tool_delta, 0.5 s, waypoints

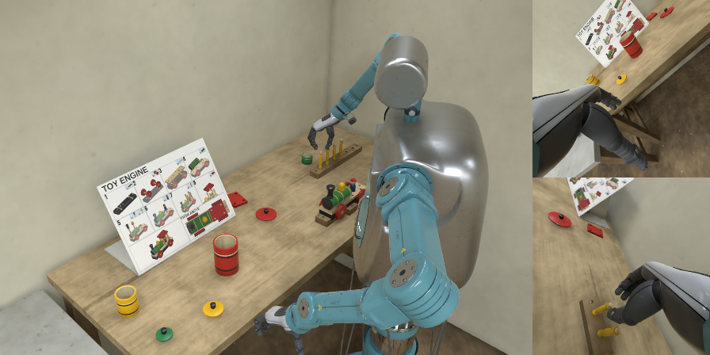R 209 965 1778, 0 100 -1, -100 0 8, 28, tips 15 25 125, 21 68 126, 4 68 125. L 28 984 835, 0 100 0, 76 1 -65, 96, tips 15 12 123, 21 -106 124, 4 -106 125. Base. Camera 1092, 0 53 85, 100 1 0

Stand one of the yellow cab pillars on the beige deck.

R499502535500499500500t500500500i500500500m500500500 L500500500 B500500500
